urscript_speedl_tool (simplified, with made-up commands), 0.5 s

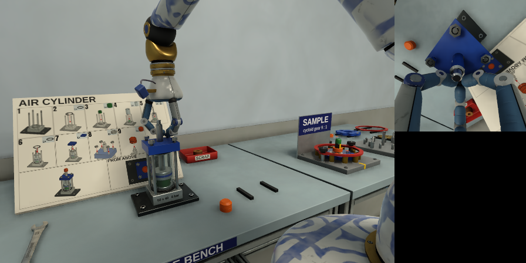R -82 119 553, 0 100 0, -60 0 80, 8, tips 0 -13 131, 10 5 131, -10 6 131. Base. Camera 1126, -1 20 98, 100 4 0

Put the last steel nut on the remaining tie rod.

speedl(in_tool([0.000, -0.001, -0.008, 0.00, 0.00, 0.00]), a=5)
rq_move(236)
set_thumb([0.000, -0.010, 0.004])
set_index([0.013, 0.008, 0.007])
set_middle([-0.013, 0.009, 0.008])
set_base([0.000, 0.000, 0.000])
